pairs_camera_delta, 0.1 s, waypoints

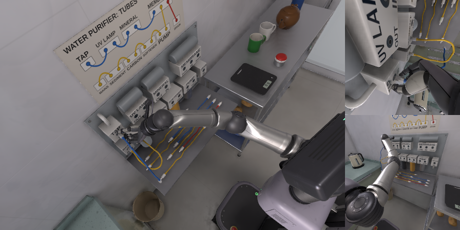R -199 77 746, -99 10 4, 9 57 82, 14, tips 13 21 105, 12 58 106, 5 37 62, -8 33 56. Base. Camera 1786, -15 -51 -85

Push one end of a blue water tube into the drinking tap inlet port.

position x=+0 y=+0 z=-1 rotation rx=-0.3 ry=+0.5 rz=-0.6 grip=+1 thumb thumb_x=+0 thumb_y=+0 thumb_z=+0 index index_x=+0 index_y=-1 index_z=+0 middle middle_x=+0 middle_y=+0 middle_z=+0 ring ring_x=+0 ring_y=+0 ring_z=+0 | base forward=+0 left=+0 turn_left=+0.0
